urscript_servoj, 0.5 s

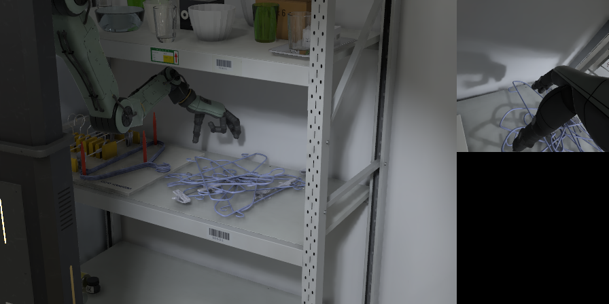R joints -4 23 75 -38 -72 71, 740 -63 125, 21 -4 -98, 49 -86 14, 114, tips 20 -11 148, 30 122 150, 8 123 150, -13 48 80. Torso joints 712. Base. Camera -1274 -1101 901, 84 41 -35, 44 -90 -1
servoj([-0.0764, 0.4043, 1.3121, -0.6563, -1.2533, 1.2321])
rq_move(2)
set_thumb([0.020, -0.011, 0.148])
set_index([0.030, 0.122, 0.150])
set_middle([0.008, 0.123, 0.150])
set_ring([-0.013, 0.048, 0.080])
set_torso([0.712])
set_base([0.000, 0.000, 0.0000])

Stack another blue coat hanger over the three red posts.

servoj([0.0382, 0.6282, 0.8682, -0.7039, -1.3332, 1.6215])
set_thumb([0.020, -0.010, 0.148])
set_index([0.031, 0.123, 0.150])
set_base([0.000, 0.000, 0.0001])
